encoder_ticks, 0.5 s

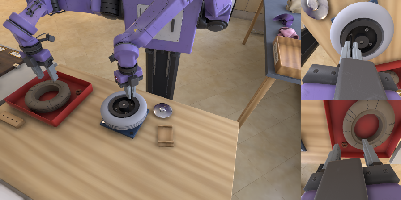R joints 124 86 60 112 -49 -114 62, 430 -420 171, 0 0 -100, 0 -100 0, 56. L joints 140 -12 43 95 -9 -58 119, 425 -57 143, 0 0 -100, 72 -69 0, 8. Torso joints 712. Base. Camera 888 120 637, -67 -13 -73, -21 98 2
3462,3032,2731,3321,1489,753,2757,56,3640,1912,2533,3130,1946,1387,3401,8,712,0,0,2048

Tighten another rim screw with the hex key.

3460,3033,2730,3321,1486,756,2756,56,3537,2015,2632,3141,1753,1306,2962,0,713,0,0,2048
